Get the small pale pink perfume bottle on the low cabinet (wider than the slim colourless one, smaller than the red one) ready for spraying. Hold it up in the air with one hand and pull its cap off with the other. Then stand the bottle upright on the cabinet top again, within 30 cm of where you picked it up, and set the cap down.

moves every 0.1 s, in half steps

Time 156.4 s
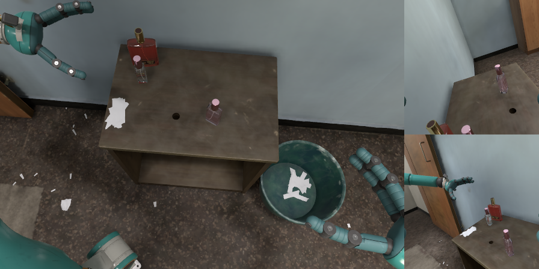C568 R556610273426509567567519571126t500425646i512574647m488574647e565634174 L438637359599515497491538408126t500575645i512426647m488426647e342600304

Rt500501500i500499500m500499500 Lt500499500i500501500m500501500
R497500505499500498500t500509500i500491500m500491500 L508500501498500501500t500491500i500509500m500509500
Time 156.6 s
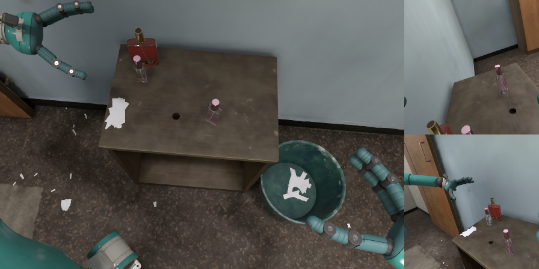C568 R556610273426509567567519571126t500426646i512573647m488573647e565634174 L438637359599515497491538408126t500574646i512427647m488427647e342600304

R490502513497498493500t500512500i500488500m500488500 L521498501497500503500t500488500i500512500m500512500
R481504528493496485500t500511499i500489499m500489499 L546502499492500506500t500489500i500511500m500511500
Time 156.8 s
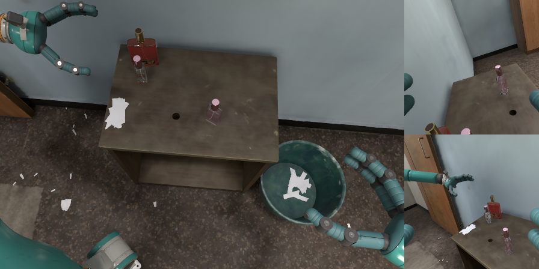C568 R555610275426513566567518572111t500435646i512563647m488563647e565634175 L441637359599516497491537407112t500565646i512436647m488436647e342600305

R471508544488494479500t500508499i500490499m500490499 L573510495488502507500t500492500i500511500m500511500
R463508553487492474500t500506500i500489500m500489500 L586518492486502508500t500494500i500511500m500511500
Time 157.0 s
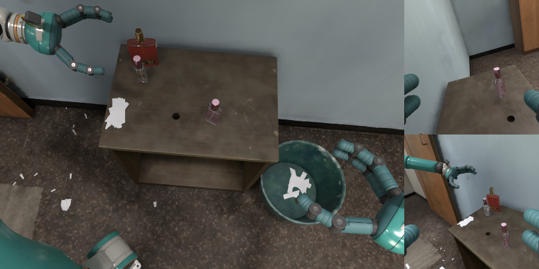C568 R551612280426522563567515573100t500440645i512557646m488557646e567631179 L450638359598519495489531406101t500560646i512442647m488442647e345598310

R461508554486490473500t500506500i500488500m500488500 L586528485486500511500t500494500i500504500m500504500
R461508554486492473500t500506500i500488500m500488500 L581538479484500513500t500494500i500504500m500504500
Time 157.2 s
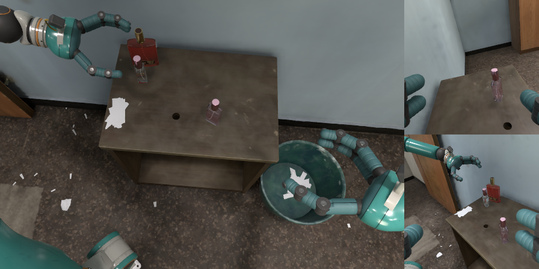C568 R547613286427533559566512575089t500444646i512550647m488550647e569627185 L460642357597523493487526404094t500557646i512446647m488446647e349597316

R461510554486492473500t500507500i500488500m500488500 L578542479486500511500t500499500i500503500m500503500
R463510556486492473500t500508500i500495500m500495500 L574546477486500511500t500488501i500515500m500515500
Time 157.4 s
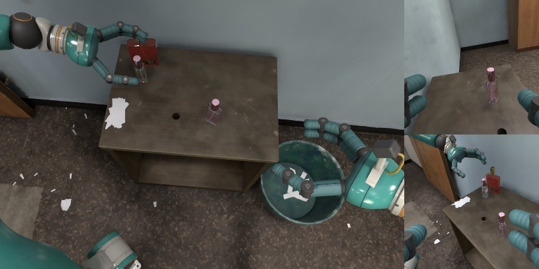C568 R543614292429544555564509576078t500448646i512543647m488543647e570623192 L468647354596526492486520403090t500555646i512448647m488448647e354598322

R463508556486492473500t500509500i500495500m500495500 L570550475486500511500t500498500i500501500m500501500
R461508554486492473500t500509500i500496500m500496500 L568552473486502511500t500493500i500505500m500505500
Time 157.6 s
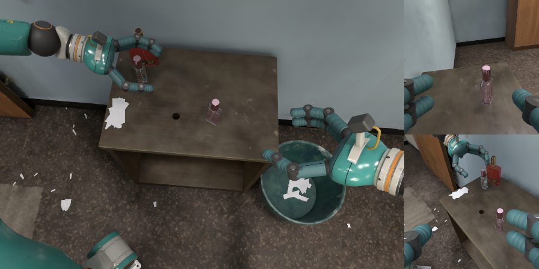C568 R539615298432554550563507578071t500453646i512541647m488541647e570619200 L476653351595529490485514402080t500550647i512453647m488453647e360599328

R460508555486492473500t500509500i500496500m500496500 L567554475485502510500t500503499i500494500m500494500
R462508551487492474500t500502500i500495500m500495500 L562552476486500511500
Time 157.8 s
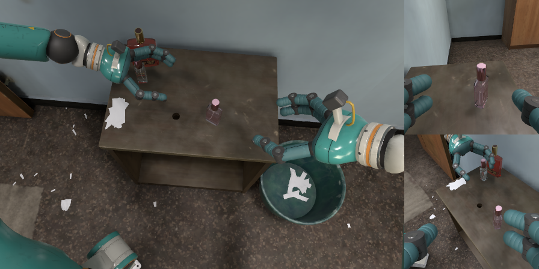C568 R535616304437563545561505579063t500458646i512539647m488539647e570614209 L484659348594532487484507402082t500550646i512452647m488452647e366602332

R467508545488494476500t500516498i500485498m500485498 L554546477488500510500
R476506534492496481500t500505500i500497500m500497500 L539534482491500508500
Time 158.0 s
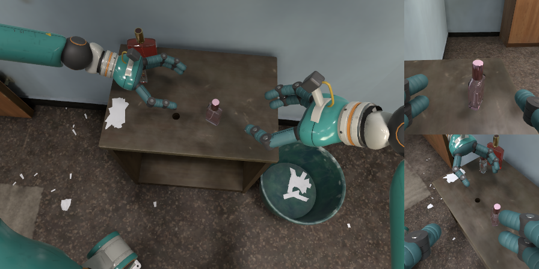C568 R531618309441570540559503580049t500465645i512531646m488531646e568610216 L489663346593534486484502401086t500552646i512449647m488449647e372605336

R485502523496498488500t500499500i500504500m500504500 L526524487494500505500
R492502509498498494500t500494501 L512514493
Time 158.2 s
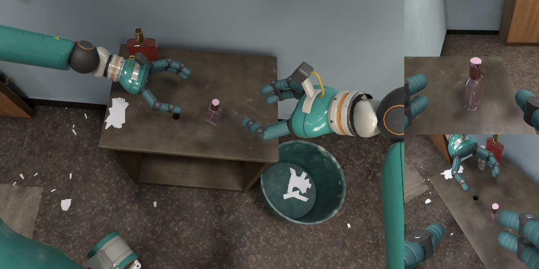C568 R530618311444573539559502581055t500463645i512535646m488535646e567607219 L492666345592535485484500401087t500552646i512449647m488449647e375607337

R497502503 L505504496
Rt500499500
hold
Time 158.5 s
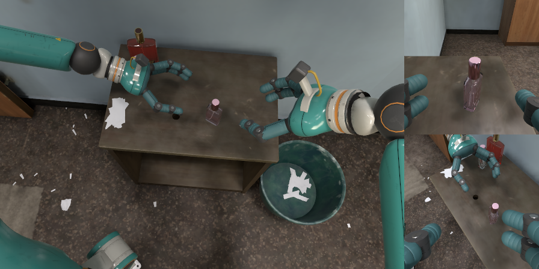C568 R530618311444573539559502581060t500461646i512538646m488538646e566607220 L492666344592536485484500401087t500552646i512449647m488449647e375607337

Lt500497500
L503506500t500489500i500508500m500508500
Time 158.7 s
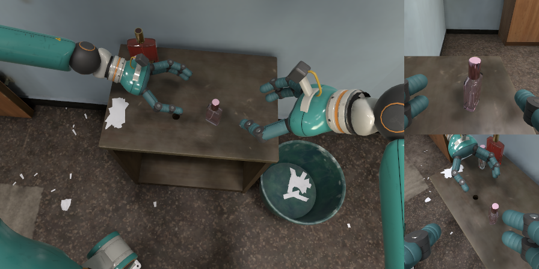C568 R530618311444573539559502581060t500461646i512538646m488538646e566607220 L492666344592536485484500401085t500551646i512449647m488449647e375607337

L507514499t500487500i500511500m500511500
L517528496498500501500t500491500i500511500m500511500
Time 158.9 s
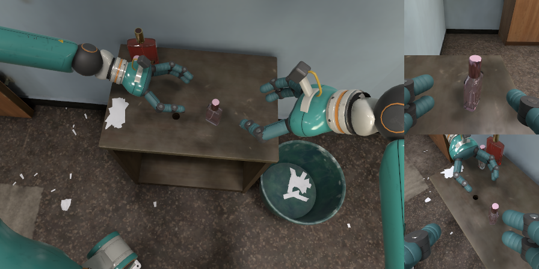C568 R530618311444573539559502581060t500461646i512538646m488538646e566607220 L493668344592536485484500401068t500542646i512457647m488457647e376609337

L526544494500500503500t500495500i500510500m500510500
L532552492i500505500m500505500
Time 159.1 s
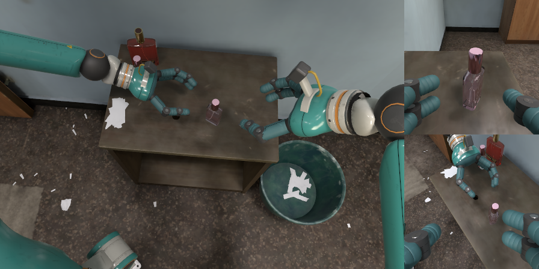C568 R530618311444573539559502581060t500461646i512538646m488538646e566607220 L496673344592536485484500401061t500540646i512462647m488462647e379613338

L537552491501498502500t500501500i500501500m500501500
L541550490t500491499i500507499m500507499
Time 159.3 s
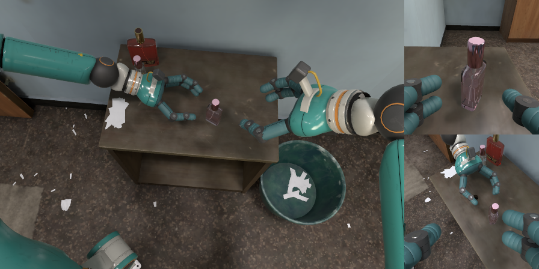C568 R530618311444573539559502581060t500461646i512538646m488538646e566607220 L501679342592537486485500401060t500539646i512463647m488463647e383618338

L544548491t500499499i500501499m500501499
L542540492t500491499i500507499m500507499
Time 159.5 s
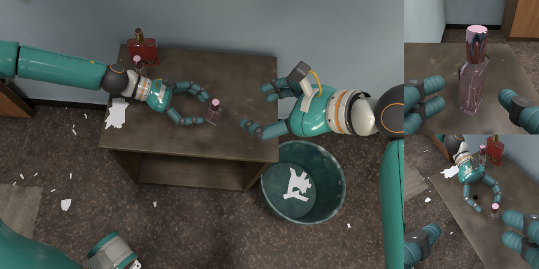C568 R530618311444573539559502581060t500461646i512538646m488538646e566607220 L506684341592537486484500401053t500535645i512466646m488466646e387624338

L536530494t500502500i500498500m500498500
L526518497
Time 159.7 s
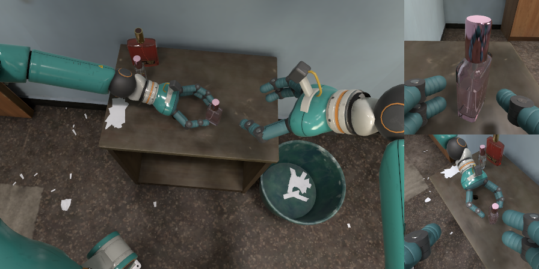C568 R530618311444573539559502581060t500461646i512538646m488538646e566607220 L509687341592537486484500401051t500534645i512466646m488466646e391627338

L516510497
L509504498
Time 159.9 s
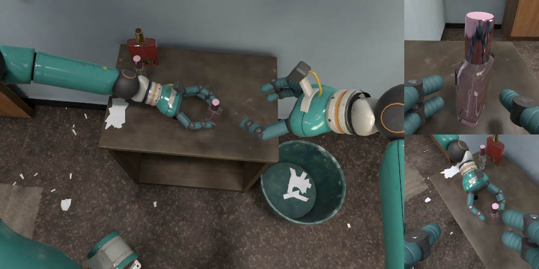C568 R530618311444573539559502581060t500461646i512538646m488538646e566607220 L511688340592537486485500401055t500536645i512465646m488465646e393628338

L504502499
hold
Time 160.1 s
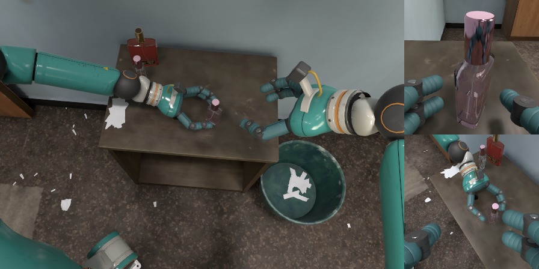C568 R530618311444573539559502581060t500461646i512538646m488538646e566607220 L511688340592537486485500401055t500537645i512464646m488464646e394628338

hold
L500500500t500499500i500501500m500501500
L506502498t500497500i500502500m500502500
L510504497t500488498i500509499m500509499
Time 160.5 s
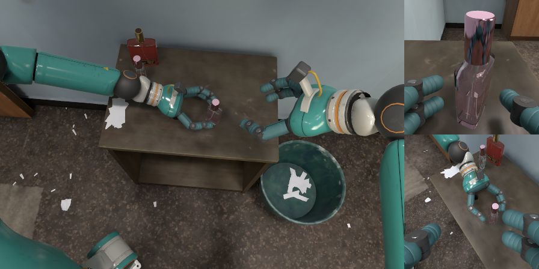C568 R530618311444573539559502581060t500461646i512538646m488538646e566607220 L512688340592537486485500401054t500536645i512465646m488465646e394629338

L509502498t500495500i500505500m500505500
Lt500496500i500504500m500504500
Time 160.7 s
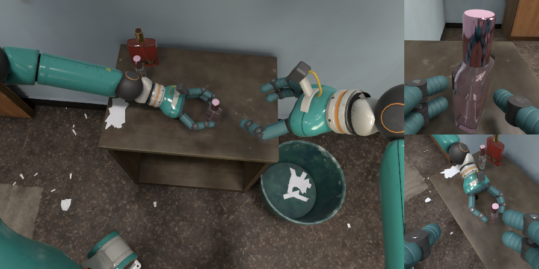C568 R530618311444573539559502581060t500461646i512538646m488538646e566607220 L513689340592537486485500401042t500529644i512470646m488470646e395629338

L500500500t500497501i500504500m500504500
hold
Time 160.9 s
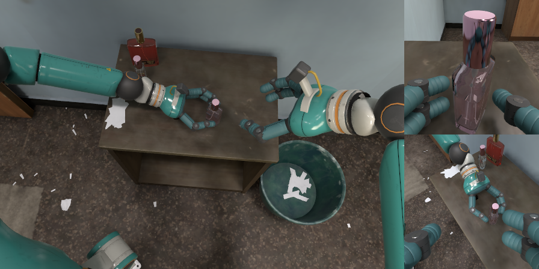C568 R530618311444573539559502581060t500461646i512538646m488538646e566607220 L513689340592537486485500401040t500528645i512471646m488471646e395629338

Lt500496500i500504500m500504500
Lt500496500i500504500m500504500
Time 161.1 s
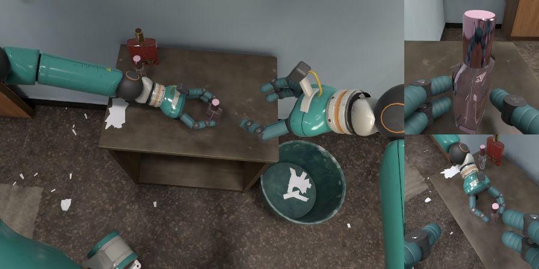C568 R530618311444573539559502581060t500461646i512538646m488538646e566607220 L513689340592537486485500401035t500526645i512474646m488474646e395629338

Lt500496500i500504500m500504500
Lt500496500i500504500m500504500
